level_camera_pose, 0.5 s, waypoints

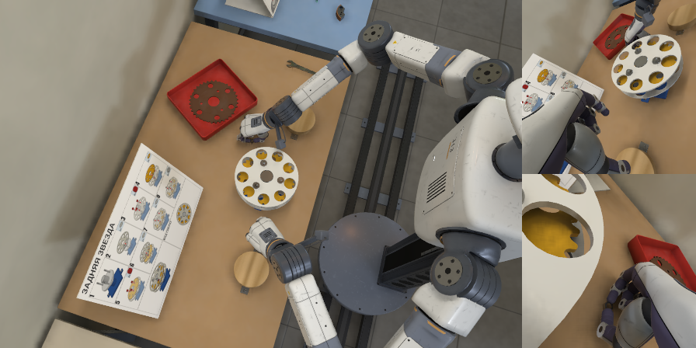R 17 1325 608, 0 100 0, -100 0 1, 2, tips 18 34 106, 19 58 108, 7 44 70, -10 40 62, -21 40 56. L 59 1126 230, 0 100 -1, 53 -1 -85, 49, tips 15 -3 124, 15 -91 125, 6 -44 74, -10 -40 66, -22 -39 60. Base. Camera 1321, 3 94 35, 100 -4 0
R504831402500600500400500501002t500500500i500500500m500500500r500500500l500500500 L515781307500600499553499415049t500500500i500500500m500500500r500500500l500500500 B500500500

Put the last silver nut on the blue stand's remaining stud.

R504823402500600500400500501000t500504498i500494498m500500495r500500496l500500497 Lm500500499
